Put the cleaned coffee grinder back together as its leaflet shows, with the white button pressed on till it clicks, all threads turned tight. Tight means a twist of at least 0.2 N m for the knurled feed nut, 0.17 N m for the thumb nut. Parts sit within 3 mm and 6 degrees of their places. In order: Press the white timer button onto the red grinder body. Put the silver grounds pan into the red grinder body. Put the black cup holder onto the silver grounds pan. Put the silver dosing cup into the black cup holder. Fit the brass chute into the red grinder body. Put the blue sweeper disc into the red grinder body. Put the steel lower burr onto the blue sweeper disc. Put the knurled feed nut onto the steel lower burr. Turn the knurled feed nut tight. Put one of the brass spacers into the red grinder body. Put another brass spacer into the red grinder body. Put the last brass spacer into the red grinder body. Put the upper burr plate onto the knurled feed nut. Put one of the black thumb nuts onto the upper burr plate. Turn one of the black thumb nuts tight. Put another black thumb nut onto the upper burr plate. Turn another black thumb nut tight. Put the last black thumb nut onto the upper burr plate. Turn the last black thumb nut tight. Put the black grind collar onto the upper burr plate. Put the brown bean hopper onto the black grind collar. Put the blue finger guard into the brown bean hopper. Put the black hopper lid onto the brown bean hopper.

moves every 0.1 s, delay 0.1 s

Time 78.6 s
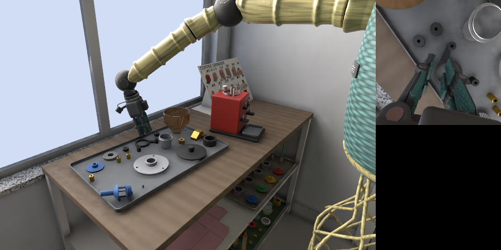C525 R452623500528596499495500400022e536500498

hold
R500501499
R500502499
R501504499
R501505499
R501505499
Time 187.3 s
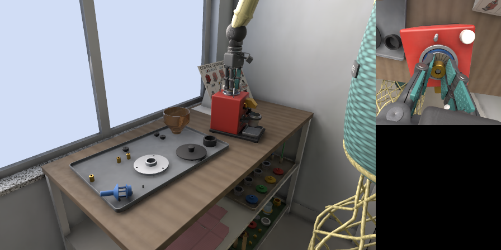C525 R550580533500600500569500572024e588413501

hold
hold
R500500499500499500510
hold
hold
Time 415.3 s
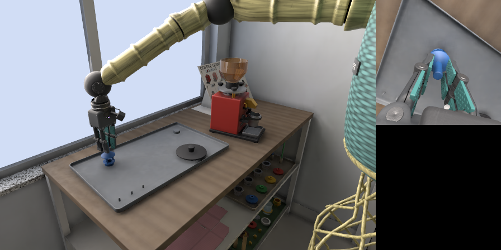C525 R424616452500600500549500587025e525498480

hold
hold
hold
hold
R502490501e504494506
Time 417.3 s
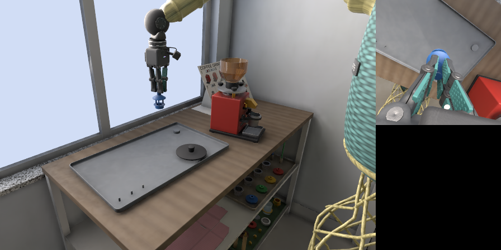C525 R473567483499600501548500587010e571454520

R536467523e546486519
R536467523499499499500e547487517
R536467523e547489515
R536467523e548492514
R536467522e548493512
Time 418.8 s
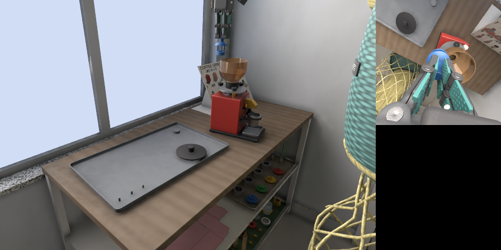C525 R536523524499600500548501588010e653455540

R537527525e538543505
R525539516
R513546508
R504541503
R501530499
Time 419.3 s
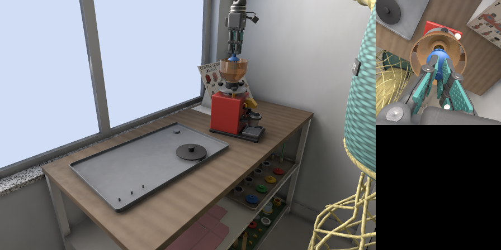C525 R550542534500600500548500588010e670474543

R500514497
hold
hold
hold
R500501501
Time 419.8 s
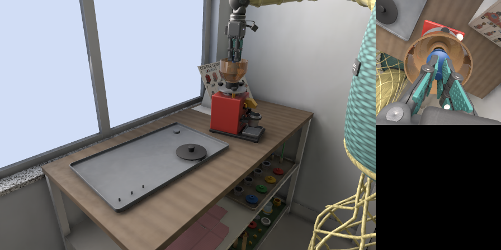C525 R550548533500600500548500588010e670476543

R500502500
R500504498
R500504498
R500504499
R500505499
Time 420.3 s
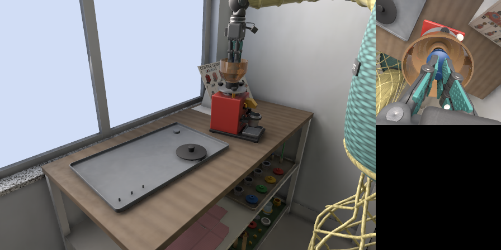C525 R550550533500600500548500588010e669476543

R500505499
R499504499
R499504499
R500504499
R500505499
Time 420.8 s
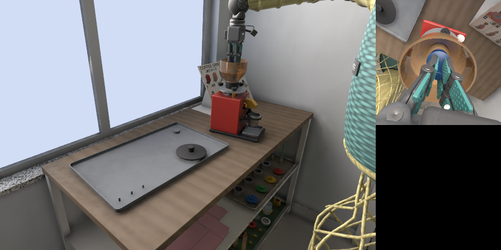C525 R550553533500600500548500588010e669476543

R500505499
R500505500
R500504499
R500504499
R500505499
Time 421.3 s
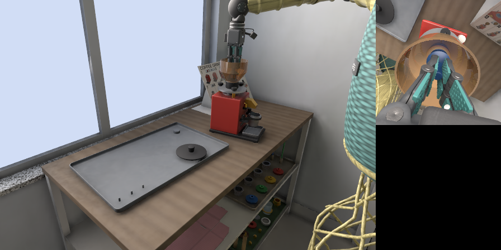C525 R550556533500600500548500588010e668476543

R500504499
R500499499
hold
hold
hold
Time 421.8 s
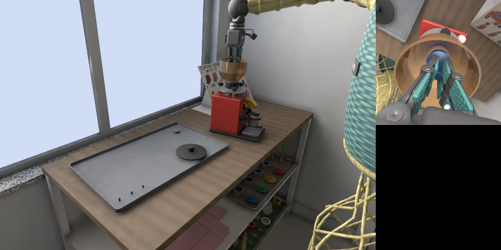C525 R550556533500600500548500588010e669477543

hold
hold
R500500499500500500511
hold
hold
hold
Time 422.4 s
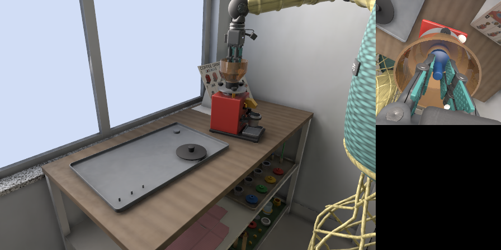C525 R550556533500600500548500588021e669477543

R499496499
R499485499
R498474497
R492468489
R484467479500500500504
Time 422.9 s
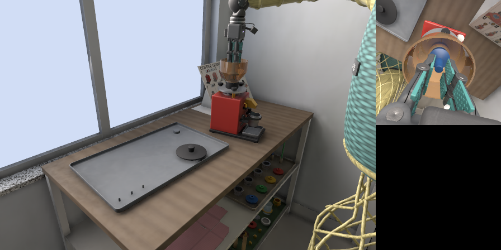C525 R550548532499600500548500588021e669475543

R476476470
R470486463500500500504e463466497
R468495459e457468496
R469504460500500500503e455474496
R472518465
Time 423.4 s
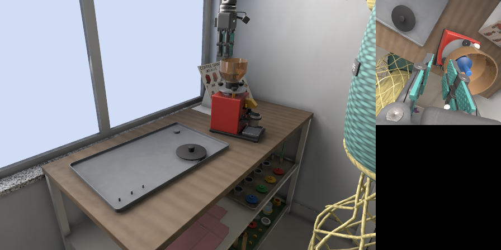C525 R535540514500600501548499588031e652458541

R476531470
R480539474
R482542477499500501504e462504499
R484544479e464509500
R485545480e462510498
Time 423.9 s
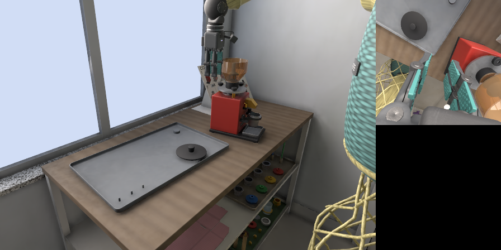C525 R523559499501600500548500588035e628452539

R485545481e461510497
R485545481e460512496
R485545480e458514494
R485546481e458517493
R485545481e459520492
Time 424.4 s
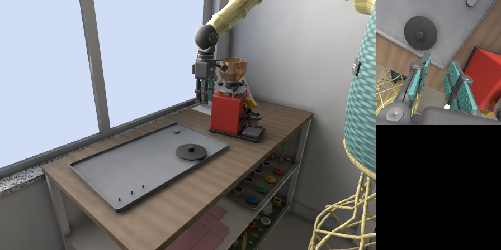C525 R515583488501600500548500588035e604457537

R485545481e460522491
R485545481e459524489
R485545481500501501500e460526488
R485545481e462527487
R487543483e466527487
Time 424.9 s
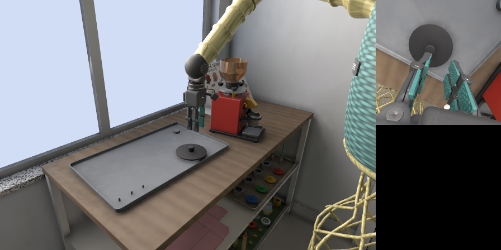C525 R506608478501600500549500587035e581469531

R491535489e477523491
R496524495e487517495
R499511499e496509499
R500503500
hold
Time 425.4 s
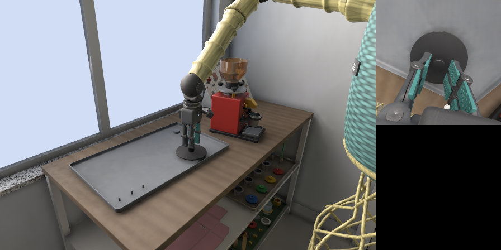C525 R503622473500600500549500587035e570479527

hold
R500500500
R501502500
R501504500
R501505500
R501505500
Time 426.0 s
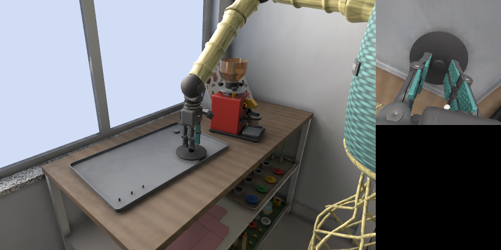C525 R503623473500600500549500587035e570480527

R500505500
R500505500
R500506500
R500506500
R500505499
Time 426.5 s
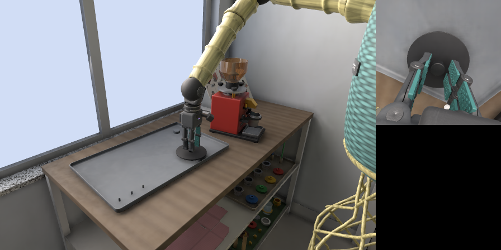C525 R503626474500600500549500587035e569481526

R500504499
R500505500
R500504500
R500502500
hold
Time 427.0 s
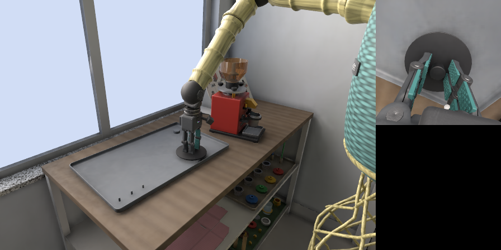C525 R503629474500600500549500587035e567483526

R501500499500500500477
Re501503501
hold
hold
hold
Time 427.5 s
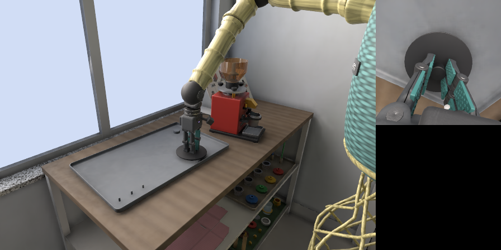C525 R503629473500600500549500587024e568484526

hold
R500490500
R501478502
R505465506e519478508
R511457510e527474511
